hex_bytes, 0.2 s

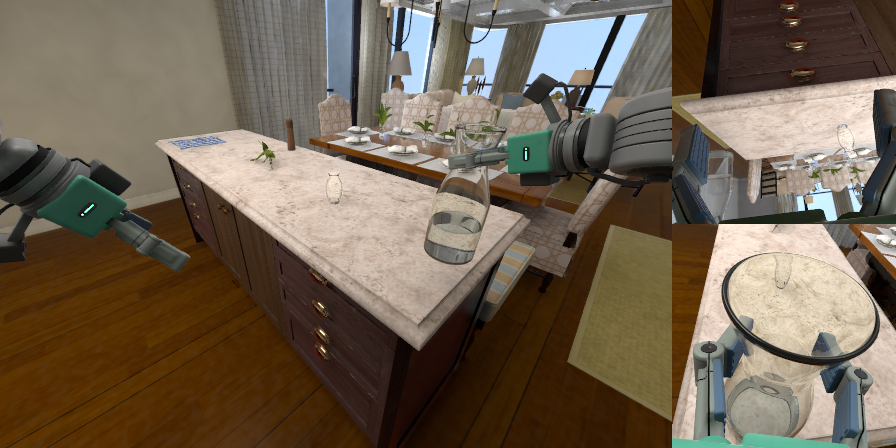R 231 126 442, -47 34 81, 87 0 50, 54. L -252 213 306, 34 85 41, -77 0 64, 116. Base. Head 0 30. Camera 407, 0 50 86, 100 0 0

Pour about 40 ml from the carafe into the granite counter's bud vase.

8008008008008008009F17FD7FC80180080080000096CB0A740800800
